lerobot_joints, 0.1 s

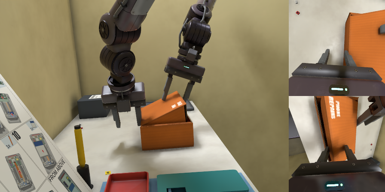R joints 16 59 -73 113 -14 -53 2, 344 -202 99, 38 0 -93, 93 0 38, 50. L joints 60 -8 -118 39 -31 15 56, 483 -130 60, -2 -47 -88, -100 0 2, 48. Torso joints 943. Base. Camera 417 639 278, 2 -98 -19, -100 0 -8
{"right_j1.pos": 15.9, "right_j2.pos": 59.2, "right_j3.pos": -72.6, "right_j4.pos": 113.0, "right_j5.pos": -14.2, "right_j6.pos": -52.8, "right_j7.pos": 2.3, "right_grip.pos": 46, "left_j1.pos": 60.1, "left_j2.pos": -7.8, "left_j3.pos": -117.9, "left_j4.pos": 38.6, "left_j5.pos": -30.6, "left_j6.pos": 15.1, "left_j7.pos": 55.8, "left_grip.pos": 44, "t1.pos": 942.6, "forward.pos": 0.0, "left.pos": 0.0, "turn_left.pos": 0.0}

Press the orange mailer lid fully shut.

{"right_j1.pos": 15.4, "right_j2.pos": 57.4, "right_j3.pos": -68.0, "right_j4.pos": 111.4, "right_j5.pos": -27.0, "right_j6.pos": -52.2, "right_j7.pos": 9.6, "right_grip.pos": 63, "left_j1.pos": 60.0, "left_j2.pos": -7.8, "left_j3.pos": -117.9, "left_j4.pos": 38.6, "left_j5.pos": -30.7, "left_j6.pos": 15.4, "left_j7.pos": 55.8, "left_grip.pos": 45, "t1.pos": 942.4, "forward.pos": 0.0, "left.pos": 0.0, "turn_left.pos": 0.0}
